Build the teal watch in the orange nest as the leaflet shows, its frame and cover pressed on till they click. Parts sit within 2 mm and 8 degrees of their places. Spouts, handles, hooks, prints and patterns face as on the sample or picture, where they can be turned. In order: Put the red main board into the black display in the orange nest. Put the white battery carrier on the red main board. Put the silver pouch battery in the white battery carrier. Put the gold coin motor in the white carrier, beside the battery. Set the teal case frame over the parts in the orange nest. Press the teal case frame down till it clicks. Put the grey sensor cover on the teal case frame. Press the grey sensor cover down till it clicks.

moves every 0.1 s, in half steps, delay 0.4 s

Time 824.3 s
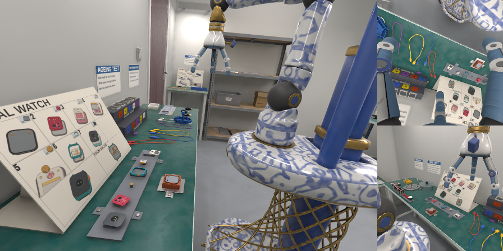C520 R527505446500600499482499402142t500418647i571541647m429541647e602438418

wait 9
R498500498
R491504483500496500500t500506500i495497500m505497500
R479510466500492500500t500512500i490494500m510494500
R465518441500488500500t500511500i490494500m510494500
R454526422500484500500t500509499i491495499m509495499
R451530414500482500500t500506500i491495500m509495500
R449532413500482500500t500505500i490495500m510495500
R449534415498482502500t500506500i490494500m510494500
R451536416498480502500t500507500i490494500m510494500
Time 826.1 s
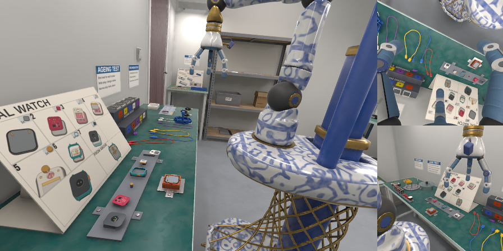C520 R522507439500600500487500401126t500429647i562535647m438535647e599438417

R451538416498480502500t500508500i490494500m510494500
R449540415498480502500t500508500i490494499m510494499
R451542418500480502500t500508500i490494495m510494495
R453542418500480502500t500508500i490494491m510494491
R453544418498480500500t500509500i489494487m511494487
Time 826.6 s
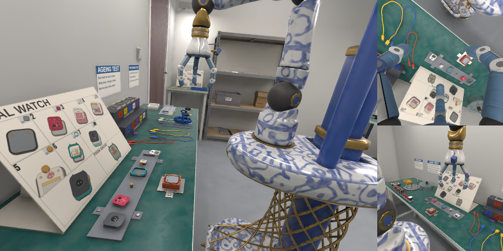C520 R509516416500600500505500400098t500439647i548527647m452527647e587437413

R450546420498482500500t500510496i491495490m509495490
R450548420500482502500t500512492i496498495m504498495
R454550422500480502500t500512489i498499499m502499499
R454552424498480502500t500511491i499499500m501499500
R452556424498480502500t500508498i494496497m506496497e444536451
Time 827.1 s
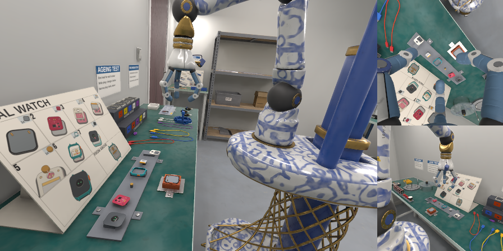C520 R495528393501600500523500403064t500451647i531518638m469518638e570440403

R454558424498480502500t500496504i500500499m500500499
R456560424498480502500t500498500i501501500m499501500
R456564428500480502500t500501495
R457566432500480502500t500505496i495497498m505497498
R461570437498480502500t500500499i501500500m499500500
